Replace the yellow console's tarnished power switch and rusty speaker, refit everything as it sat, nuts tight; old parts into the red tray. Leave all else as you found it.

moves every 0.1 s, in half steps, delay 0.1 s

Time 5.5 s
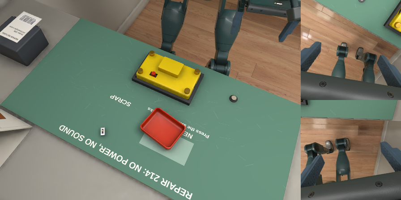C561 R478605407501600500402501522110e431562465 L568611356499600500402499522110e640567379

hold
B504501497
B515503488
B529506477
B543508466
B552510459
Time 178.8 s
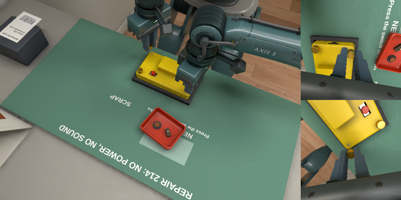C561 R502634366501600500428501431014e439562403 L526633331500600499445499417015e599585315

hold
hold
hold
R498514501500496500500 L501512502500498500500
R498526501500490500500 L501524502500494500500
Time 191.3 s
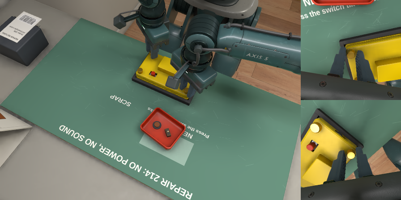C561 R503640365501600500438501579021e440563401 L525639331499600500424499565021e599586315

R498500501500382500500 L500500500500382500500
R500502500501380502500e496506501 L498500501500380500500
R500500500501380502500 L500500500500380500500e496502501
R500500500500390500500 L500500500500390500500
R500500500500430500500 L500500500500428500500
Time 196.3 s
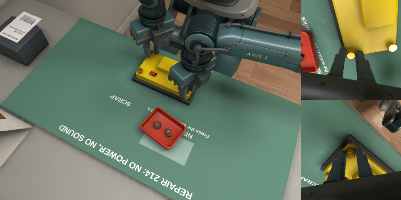C561 R503641365501600500578499562021e441559401 L525640331499600500565501576021e599585315

R500500500500380500500 L500500500500380500500
R500500500500380500500e497506500 L500500500500380500500e500498500
R500500500498380501500 L501500502500380500500
R500500500498380501500 L500500500500382500500
R500502500500378500500 L500500500500380500500
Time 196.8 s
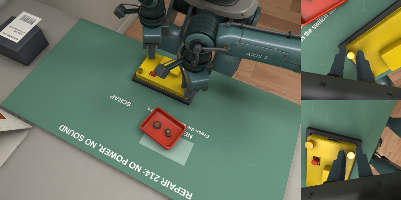C561 R503640366501600500478501598021e440562401 L525639331500600499460500592021e599586315

R500500500501380502500e497506500 L500500500500380500500e500500500
R500500500501380502500 L500500500500378500500
R500500500500380500500 L500500500500378500500
R500500500500382500500e497506503 L500500500500382500500e504502502
R500500500500380500500 L500500500500380500500
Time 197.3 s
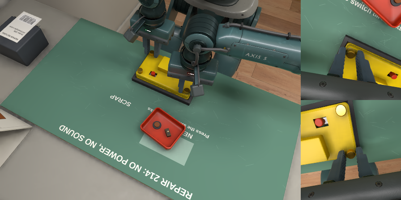C561 R503641365502600500403502523021e439565401 L525640331500600500400500504021e599586315

R500500500500388500500 L500498500498388501500
R499500498500428500500 L500500500500428500500
R500500500
L500500500500496500500
L500500500
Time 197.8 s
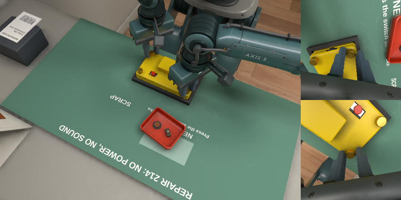C561 R503641365502600500409502459021e439566401 L525639331500600500418500443021e599587315

R500500500498508501479 L500500500500508500479
R500500500500550500500e504488499 L500500500500550500500
R500500500500594500500 L500500500500594500500
R500500500500616500500 L500500500500616500500e504490499
R500500500500618500500 L500500500500620500500
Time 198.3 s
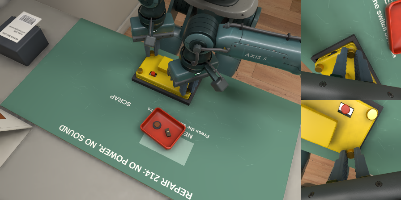C561 R503641366501600500400501494014e439565401 L525639331500600500403500475015e599587315

R500500500500620500500 L500500500500620500500
R500500500499620498500e503492503 L500500500500620500500
R500500500499620498500 L500500500500620500500e497494500
R500500500502620499500 L500500500500620500500
R500500500502622499500e502492499 L500500500502622499500
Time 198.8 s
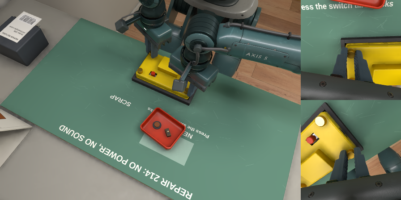C561 R503641365501600500460500592014e440562401 L525639331499600499443500582015e599585315

R500500500500622500500 L500500500502622499500
R500500500500620500500e504486499 L500500500500620500500
R500500500500620500500 L498500501500620500500
R500500500500620500500 L498500501500620500500
R500500500500620500500e507484499 L498500501500620500500
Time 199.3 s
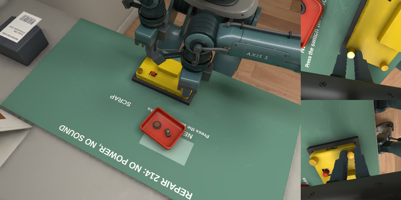C561 R503641365501600500565499576014e441560401 L525639331500600499550501587015e599585315

R500500500500620500500 L498500501502620499500
R500500500500620500500 L498500501502620499500e497492500
R500500500500620500500 L498500501502620499500
R500500500499618498500e506486500 L500500500501620502500
R500500500499620498500 L500500500501620502500
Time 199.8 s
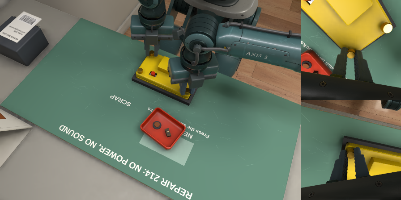C561 R503641365501600500599499485014e442557401 L525639331500600499600500505015e599584315

R500500500500620500500 L500500500500620500500
R500500500502620499500e510482499 L500500500500620500500
R500500500502620499500 L500500500500620500500
R500500500500620500500 L500500500500620500500e500492500
R500500500500612500500 L500500500500612500500
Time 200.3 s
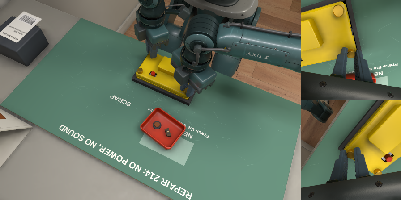C561 R503641365501600500520500402014e445552401 L525639331499600500538500407015e599584315

R500500500500570500500 L500500500500570500500
R500500500500526500500 L500500500500526500500
hold
hold
R500500500500450500510e496502498 L500500500500450500510
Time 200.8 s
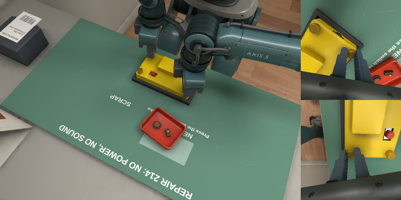C561 R503641365501600500477500403014e446551401 L525639331499600500496500400015e599583315

R500500500500400500507 L500500500500400500506
R500500500500382500500 L500500500500382500500
R500500500500380500500 L500502500500380500500
R500500500500380500500e493514501 L500500500500380500500e500500500
R500500500498380501500 L500500500500380500500
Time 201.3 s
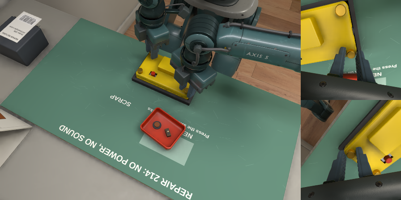C561 R503641365501600500563499422021e443555401 L525640331499600500577500436021e599584315

R500500500498380501500 L500500500500380500500
R500500500500380500500 L500500500500380500500e500502500
R500500500500382500500 L500500500500380500500
R500500500500382500500 L500500500500380500500
R500500500500380500500e494512502 L500500500500380500500e497498497
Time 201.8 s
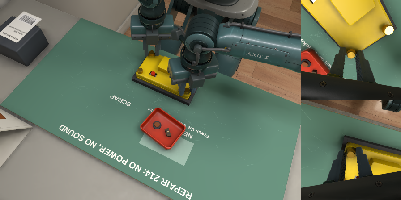C561 R503641365501600500599499512021e442558401 L525639331499600500595501531021e599585315

R500500500500380500500 L500500500500380500500
R500500500500382500500 L500500500500382500500
R500500500500380500500e496508501 L500500500500380500500
R500500500498378501500 L500500500500378500500
R500500500498380501500 L500500500500380500500e500500500
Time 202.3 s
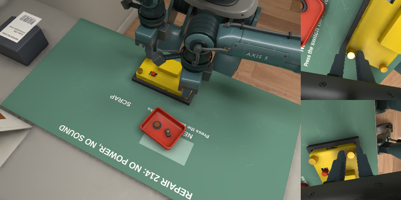C561 R503641365501600500522499598021e440561401 L525640331499600499502501600021e599586315

R500500500500382500500 L500500500500382500500
R500500500500380500500 L500500500500380500500
R500500500500380500500e498506501 L500500500500380500500e500500500
R500500500500382500500 L500500500500380500500
R500500500500382500500 L500500500500380500500
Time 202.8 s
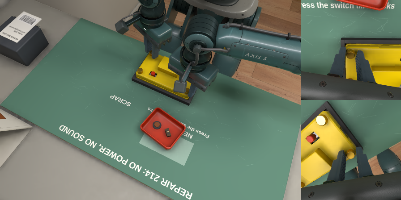C561 R503641365502600500422501563021e439564401 L525640331500600499411500546021e599586315

R500502500498380501500 L500500500500380500500e500502500
R500500500498380501500 L500500500500380500500
R500500500500380503500e503500497 L500500500498380501500
R500500500501380502500 L500500500498382501500
R500500500500388500500 L500500500500388500500e500500500
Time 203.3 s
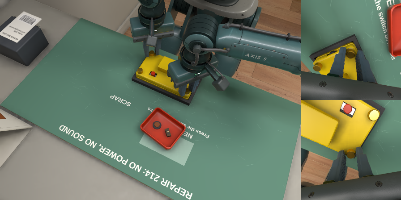C561 R503641366501600500405501468021e439565401 L525640331500600500413500450021e599587315

R500500500500430500500 L500500500500430500500
R500500500500474500500 L500500500500474500500
hold
hold
R500500500500548500479 L500500500500548500479
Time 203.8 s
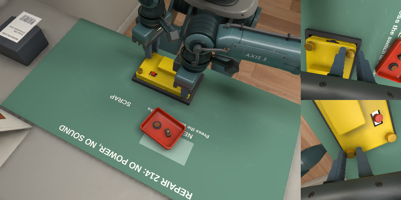C561 R503641365501600500435501424021e439566401 L525640331500600500451500413021e599587315

R500500500500596500500 L500500500500596500500
R500500500500614500500e504488499 L500500500500614500500
R500500500500614500500 L500500500500614500500
R500500500500614500500 L500500500500616500500e500494500
R500500500500616500500 L500500500500616500500
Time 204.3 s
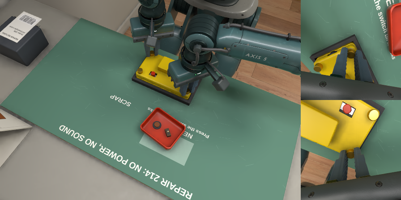C561 R503641365501600500400501501014e439564401 L525640331500600499402499481015e599587315

R500500500500616500500 L500500500500616500500
R500500500500616500500e501492502 L500500500502616499500
R500500500499616498500 L500500500502616499500e502492499
R500500500499616498500 L500500500500614500500
R500500500500616500500e504488499 L500500500500616500500
